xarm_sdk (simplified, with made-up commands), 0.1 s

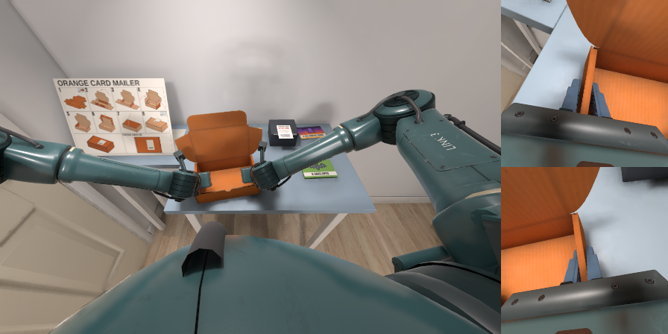R 503 -109 26, 68 0 -73, 1 -100 1, 9. L 508 100 21, 65 -1 -76, -1 -100 0, 20. Base. Head -11 49. Camera 104 -16 517, 65 -13 -75, -20 -98 0
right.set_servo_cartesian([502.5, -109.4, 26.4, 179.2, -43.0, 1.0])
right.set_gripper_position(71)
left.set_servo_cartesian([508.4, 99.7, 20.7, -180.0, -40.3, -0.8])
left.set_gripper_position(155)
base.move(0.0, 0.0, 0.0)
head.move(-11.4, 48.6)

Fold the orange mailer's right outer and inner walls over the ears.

right.set_servo_cartesian([502.2, -111.3, 9.4, 178.6, -42.4, 1.8])
right.set_gripper_position(56)
left.set_servo_cartesian([509.6, 100.3, 17.8, -179.9, -40.3, -0.8])
base.move(0.2, 0.0, 0.0)
head.move(-11.6, 48.5)
